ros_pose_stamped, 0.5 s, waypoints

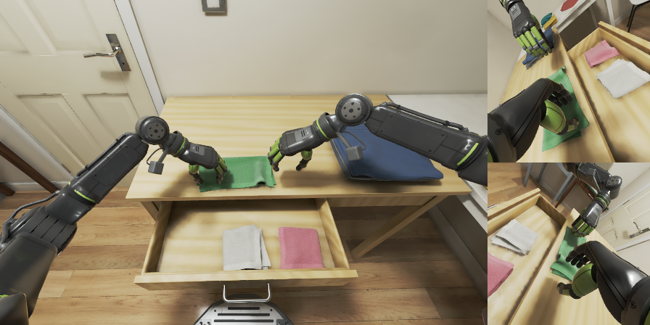R 473 -127 903, 8 4 -100, 0 100 4, 49, tips 15 15 124, 21 79 125, 4 79 125, -12 79 122, -27 81 109. L 466 105 847, -2 -4 -100, -9 99 -4, 37, tips 15 -21 124, 21 -73 125, 4 -73 125, -12 -73 122, -28 -75 109. Base. Head 0 49. Camera 101 0 1347, 66 0 -75, 0 -100 0
right_pose: {position: {x: 0.4729, y: -0.1269, z: 0.9025}, orientation: {x: 0.003, y: 0.999, z: 0.019, w: 0.039}}
right_gripper: {position: 0.0489}
right_thumb: {thumb_x: 0.0152, thumb_y: 0.0148, thumb_z: 0.1245}
right_index: {index_x: 0.0207, index_y: 0.0786, index_z: 0.1253}
right_middle: {middle_x: 0.0036, middle_y: 0.0790, middle_z: 0.1251}
right_ring: {ring_x: -0.0123, ring_y: 0.0792, ring_z: 0.1219}
right_little: {little_x: -0.0275, little_y: 0.0813, little_z: 0.1088}
left_pose: {position: {x: 0.4665, y: 0.1054, z: 0.8468}, orientation: {x: 0.047, y: -0.999, z: 0.020, w: 0.009}}
left_gripper: {position: 0.0366}
left_thumb: {thumb_x: 0.0150, thumb_y: -0.0210, thumb_z: 0.1242}
left_index: {index_x: 0.0207, index_y: -0.0725, index_z: 0.1251}
left_middle: {middle_x: 0.0037, middle_y: -0.0727, middle_z: 0.1252}
left_ring: {ring_x: -0.0124, ring_y: -0.0729, ring_z: 0.1217}
left_little: {little_x: -0.0278, little_y: -0.0751, little_z: 0.1089}
base: {forward: 0.0000, left: 0.0000, turn_left: 0.000}
head: {pan: 0.001, tilt: 0.852}

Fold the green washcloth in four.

right_pose: {position: {x: 0.4728, y: -0.1268, z: 0.9025}, orientation: {x: 0.003, y: 0.999, z: 0.019, w: 0.038}}
right_gripper: {position: 0.0490}
right_thumb: {thumb_x: 0.0151, thumb_y: 0.0146, thumb_z: 0.1242}
right_index: {index_x: 0.0207, index_y: 0.0791, index_z: 0.1252}
right_middle: {middle_x: 0.0036, middle_y: 0.0788, middle_z: 0.1250}
right_ring: {ring_x: -0.0125, ring_y: 0.0792, ring_z: 0.1223}
right_little: {little_x: -0.0276, little_y: 0.0804, little_z: 0.1093}
left_pose: {position: {x: 0.4676, y: 0.1022, z: 0.8209}, orientation: {x: 0.047, y: -0.999, z: 0.020, w: 0.001}}
left_gripper: {position: 0.0368}
left_thumb: {thumb_x: 0.0151, thumb_y: -0.0209, thumb_z: 0.1239}
left_index: {index_x: 0.0207, index_y: -0.0723, index_z: 0.1251}
left_middle: {middle_x: 0.0037, middle_y: -0.0726, middle_z: 0.1253}
left_little: {little_x: -0.0282, little_y: -0.0748, little_z: 0.1092}
base: {forward: 0.0000, left: -0.0001, turn_left: 0.000}
head: {pan: 0.000, tilt: 0.852}
